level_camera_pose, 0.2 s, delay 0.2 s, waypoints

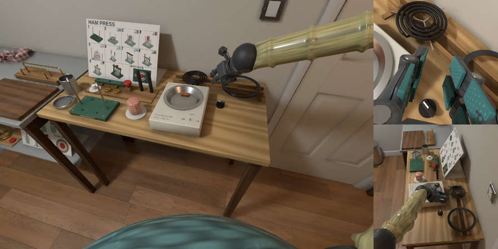R 139 422 677, -20 71 68, 97 2 26, 34. Camera 1401, 0 73 68, 100 0 0
R535606419480571568597502526034

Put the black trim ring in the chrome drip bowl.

R549607426486570570598502517034
